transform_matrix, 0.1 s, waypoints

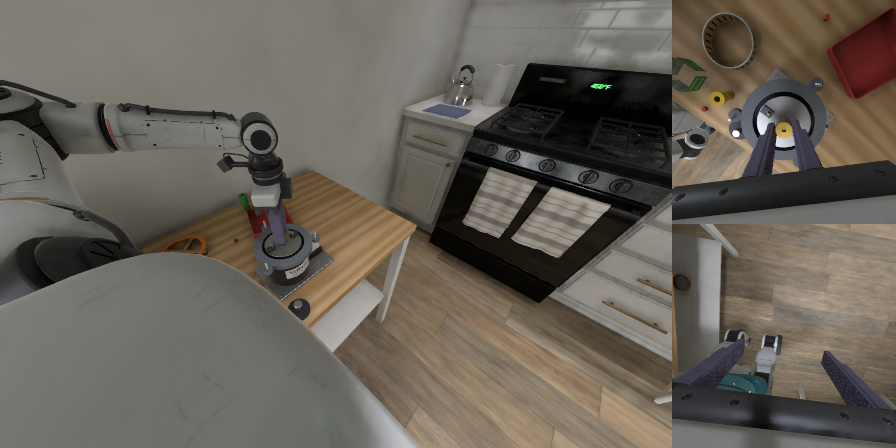R 313 -202 355, 0 0 -100, 0 -100 0, 128. L 324 453 154, 0 1 -100, 68 73 1, 26. Base. Head 45 42. Camera 129 59 563, 53 52 -67, 71 -71 0
right matrix: 1.000 0.000 0.000 0.313 0.000 -1.000 0.000 -0.202 0.000 0.000 -1.000 0.355; gripper: 0.128
left matrix: -0.732 0.681 0.004 0.324 0.681 0.732 0.007 0.453 0.002 0.008 -1.000 0.154; gripper: 0.026
base: 0.000 0.000 0.000
head: 0.783 0.732

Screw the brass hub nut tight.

right matrix: 1.000 0.000 0.000 0.312 0.000 -1.000 0.001 -0.203 0.000 -0.001 -1.000 0.355
left matrix: -0.382 0.924 0.007 0.324 0.924 0.382 0.005 0.453 0.002 0.008 -1.000 0.154; gripper: 0.000
base: 0.001 0.000 0.000
